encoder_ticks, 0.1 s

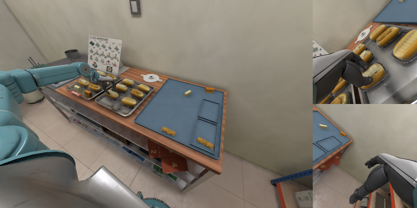R joints 77 57 -31 122 67 -107 45, 482 -299 271, 0 0 -100, 100 0 0, 96, tips 15 -12 123, 21 106 124, 4 106 125. L joints 95 88 -99 78 101 -40 -13, 488 606 61, 0 0 -100, -100 -3 0, 27, tips 15 -26 124, 21 -68 126, 4 -68 125. Torso joints 252. Base. Head 32 44. Camera 160 43 491, 61 38 -69, 52 -85 0
2920,2697,1700,3432,2810,828,2560,96,15,-12,123,21,106,124,4,106,125,3124,3045,922,2930,3198,1598,1894,27,15,-26,124,21,-68,126,4,-68,125,252,0,0,2048,2407,2549

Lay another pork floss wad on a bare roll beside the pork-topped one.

2920,2697,1701,3432,2810,828,2560,96,15,-12,123,21,106,124,4,106,125,3132,3049,930,2936,3190,1584,1901,29,15,-24,124,21,-69,126,4,-69,125,252,0,0,2048,2405,2549
